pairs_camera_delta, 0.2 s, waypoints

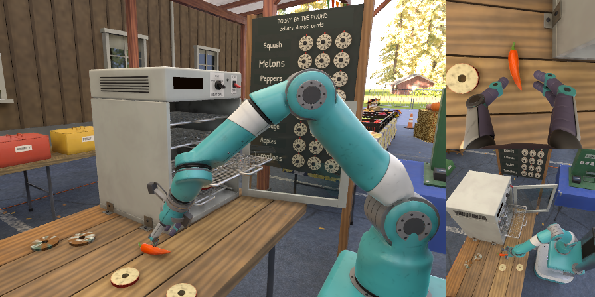R -148 214 707, -39 75 54, 51 -31 80, 38, tips 0 -26 122, 10 26 123, -10 26 123. Camera 1125, 1 -98 -21

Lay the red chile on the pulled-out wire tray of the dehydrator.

position x=-17 y=+16 z=+9 rotation rx=+0.1 ry=-3.8 rz=-1.3 grip=-7 thumb thumb_x=+0 thumb_y=+4 thumb_z=+0 index index_x=+0 index_y=-4 index_z=+0 middle middle_x=+0 middle_y=-4 middle_z=+0
